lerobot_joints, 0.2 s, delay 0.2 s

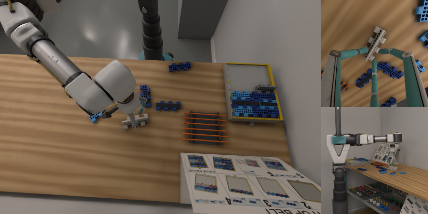R joints 83 118 -88 99 -87 82 37, 232 -647 72, 1 -1 -100, -57 82 -1, 33, tips 0 -29 200, 17 10 199, -17 10 199. Torso joints 346. Base. Camera 406 -770 682, -14 31 -94, 92 40 0
{"j1.pos": 82.9, "j2.pos": 117.7, "j3.pos": -88.2, "j4.pos": 99.4, "j5.pos": -87.4, "j6.pos": 82.1, "j7.pos": 36.9, "grip.pos": 19, "thumb_x.pos": 0.0, "thumb_y.pos": -28.7, "thumb_z.pos": 199.6, "index_x.pos": 17.1, "index_y.pos": 9.9, "index_z.pos": 199.4, "middle_x.pos": -17.3, "middle_y.pos": 9.9, "middle_z.pos": 199.4, "t1.pos": 346.0, "forward.pos": 0.0, "left.pos": 0.0, "turn_left.pos": 0.0}

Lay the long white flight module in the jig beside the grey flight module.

{"j1.pos": 83.8, "j2.pos": 117.1, "j3.pos": -93.0, "j4.pos": 99.0, "j5.pos": -88.5, "j6.pos": 78.2, "j7.pos": 37.0, "grip.pos": 19, "thumb_x.pos": 0.0, "thumb_y.pos": -28.7, "thumb_z.pos": 199.6, "index_x.pos": 17.2, "index_y.pos": 9.8, "index_z.pos": 199.3, "middle_x.pos": -17.5, "middle_y.pos": 9.9, "middle_z.pos": 199.3, "t1.pos": 346.6, "forward.pos": 0.0, "left.pos": 0.0, "turn_left.pos": 0.0}
